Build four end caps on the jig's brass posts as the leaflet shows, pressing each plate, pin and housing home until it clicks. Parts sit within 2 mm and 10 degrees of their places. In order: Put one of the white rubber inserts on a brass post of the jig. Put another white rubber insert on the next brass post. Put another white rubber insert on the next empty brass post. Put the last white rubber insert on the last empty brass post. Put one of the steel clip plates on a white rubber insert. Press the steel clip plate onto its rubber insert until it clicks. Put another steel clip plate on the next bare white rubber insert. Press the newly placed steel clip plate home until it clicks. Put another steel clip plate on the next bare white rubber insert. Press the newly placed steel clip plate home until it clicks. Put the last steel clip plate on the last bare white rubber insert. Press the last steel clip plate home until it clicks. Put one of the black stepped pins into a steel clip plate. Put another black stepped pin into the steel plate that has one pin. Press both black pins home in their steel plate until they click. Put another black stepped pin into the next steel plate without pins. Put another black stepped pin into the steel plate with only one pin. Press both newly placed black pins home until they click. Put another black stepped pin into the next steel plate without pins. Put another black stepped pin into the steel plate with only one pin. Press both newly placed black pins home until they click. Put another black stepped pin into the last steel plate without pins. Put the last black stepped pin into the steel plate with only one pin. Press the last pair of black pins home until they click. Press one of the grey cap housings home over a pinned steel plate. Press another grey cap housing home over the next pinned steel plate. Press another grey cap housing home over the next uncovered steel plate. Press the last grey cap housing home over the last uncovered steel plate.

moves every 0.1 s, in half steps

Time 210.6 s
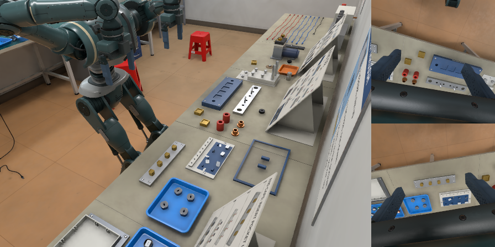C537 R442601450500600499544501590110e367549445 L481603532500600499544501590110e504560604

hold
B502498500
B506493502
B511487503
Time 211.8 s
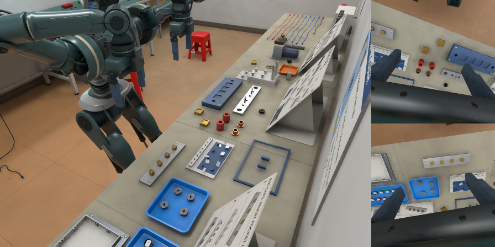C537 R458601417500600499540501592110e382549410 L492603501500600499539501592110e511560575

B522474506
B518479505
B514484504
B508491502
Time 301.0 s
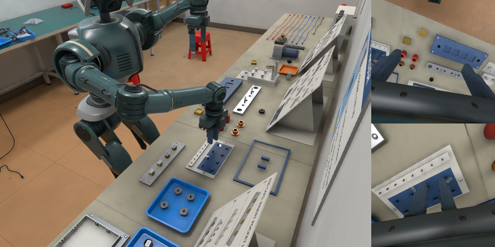C537 R523672447499600499567501575021e460599407 L508603523500600499538501592110e511569596

R558522518501450498500
R533528510501470498500
R516524503500486497500
R503516500
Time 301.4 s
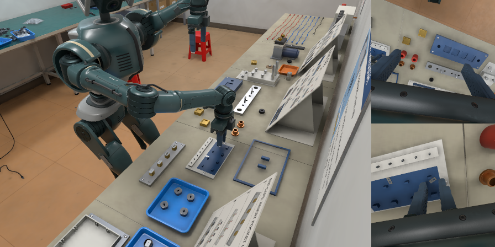C537 R529677449499600500550501587021e466603414 L508603523500600499538501592110e511569596

R501508498
hold
R500500500500500500500
hold
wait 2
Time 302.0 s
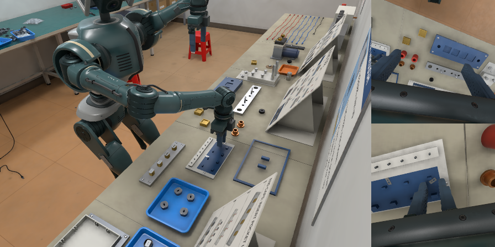C537 R529677448500600499550501587021e465604414 L508603523500600499538501592110e511569596

R504500501499500502479
R507502504
hold
R501502498
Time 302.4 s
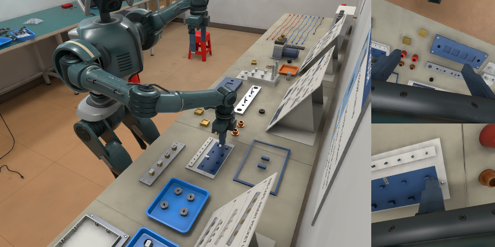C537 R530678449499600499550502587000e466604416 L508604523500600499538501592110e511569596

R501506498
R500512500
R500512500
R500508500
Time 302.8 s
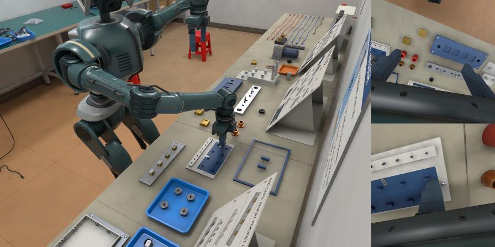C537 R530680449499600499550501586000e467605416 L508603523500600499538501592110e511569596

R500506500
R500506500
hold
hold
R500502494
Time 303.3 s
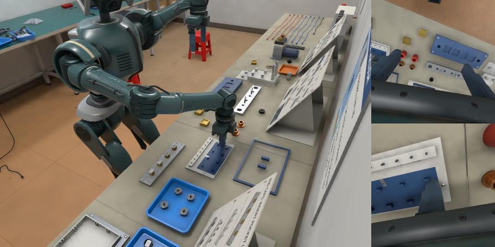C537 R530680449499600499550501587000e467605416 L508603523500600499538501592110e511569596

R498502487
R497502482
R497502482
R499502489
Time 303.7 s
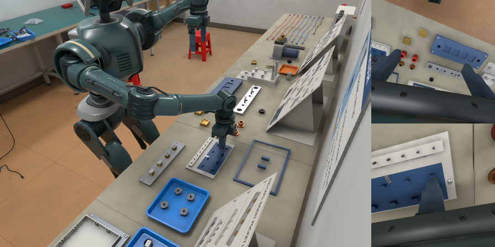C537 R530680446499600499550501587000e465605415 L508603523500600499538501592110e511569596

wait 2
R500500500
R500496500
R500490500
R500486503498498499521
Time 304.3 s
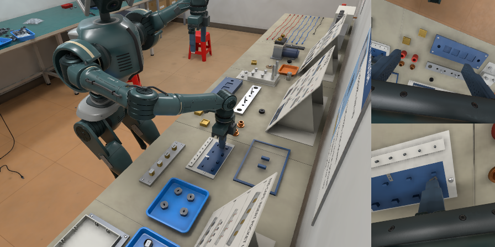C537 R530679445499600499550502587000e465605414 L508603523500600499538501592110e511570596

R498486506498486499500
R495488509499474502500
R496496507500482500500
R499502504500494500500
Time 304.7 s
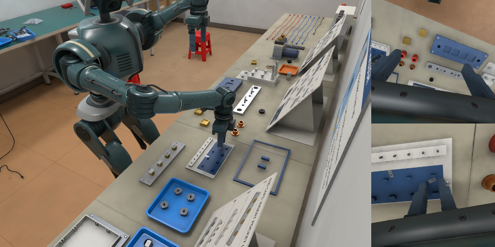C537 R529677447499600498539502592021e465604414 L508603523500600499538501592110e511569596

R500504500
hold
hold
hold
R501508498500502500500
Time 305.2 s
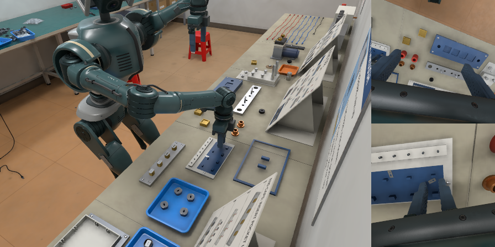C537 R529678447499600498539502592021e465604414 L508603523500600499538501592110e511569596

R501514496502504501500
R500514497
R500508500501502498500
R500506500
